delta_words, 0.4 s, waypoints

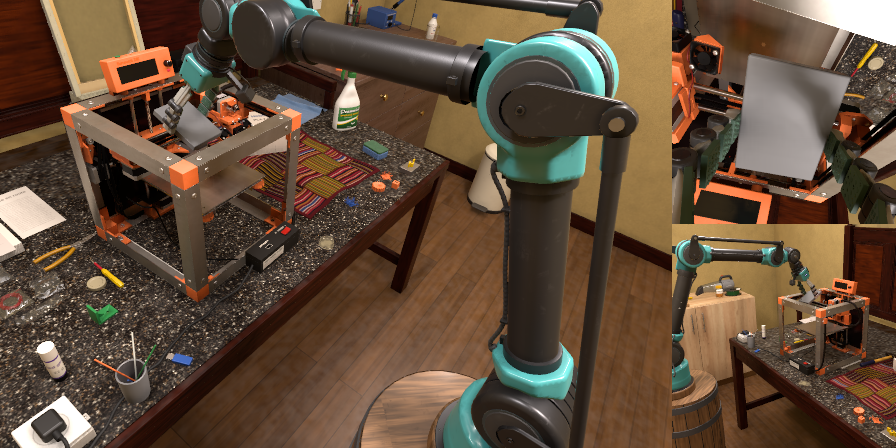R -250 414 801, -41 87 26, -50 3 -87, 79. Camera 778, 8 63 77, 99 -12 0

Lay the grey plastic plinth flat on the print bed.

R right 33 down 70 near 21 tipnear 6 tipright 10 close 11
